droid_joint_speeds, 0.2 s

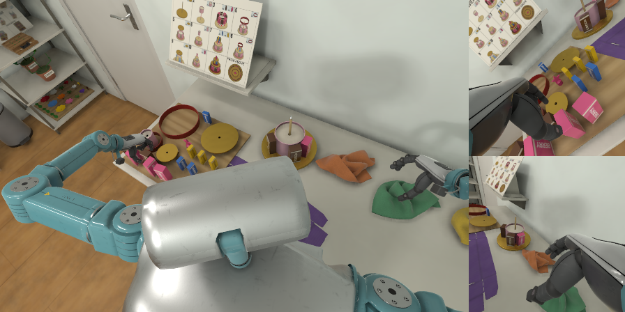R joints 62 92 -55 121 101 -47 24, 420 -319 295, -7 42 -90, 99 17 0, 81, tips 15 -2 124, 21 95 126, 4 95 125. L joints 69 96 -88 90 119 -33 -40, 399 557 144, 0 -1 -100, -96 27 0, 35, tips 15 -13 124, 15 -81 125, 6 -44 74. Torso joints 334. Base. Camera -28 -77 990, 50 27 -83, 32 -94 -12

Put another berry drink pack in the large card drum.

[0.00, 0.00, 0.00, 0.00, 0.00, 0.00, 0.00, 0.15, 0.000, 0.000, 0.000, 0.000, 0.000, 0.000, 0.000, 0.000, 0.000, -0.09, -0.08, -0.15, -0.13, 0.24, 0.18, -0.32, 0.64, 0.000, 0.000, 0.000, 0.000, 0.000, 0.000, 0.000, 0.000, 0.000, 0.000, 0.000, 0.000, 0.00]
